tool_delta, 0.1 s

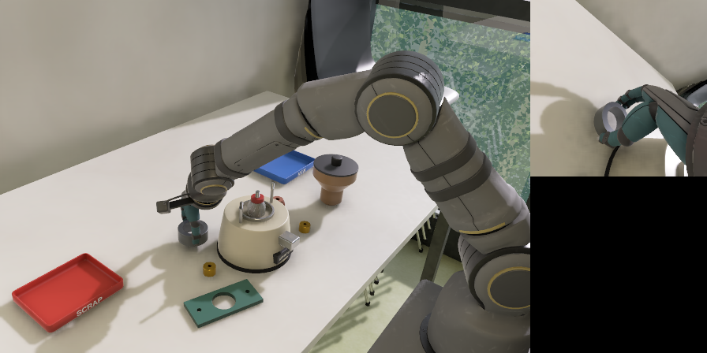R -103 559 751, 0 100 0, -31 0 95, 50, tips 13 8 104, 20 70 105, 5 70 105. Base. Camera 1334, 3 50 87, 100 -6 0

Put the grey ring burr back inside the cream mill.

R500500479500500495486t501519497i499491499m500489498 B500500500
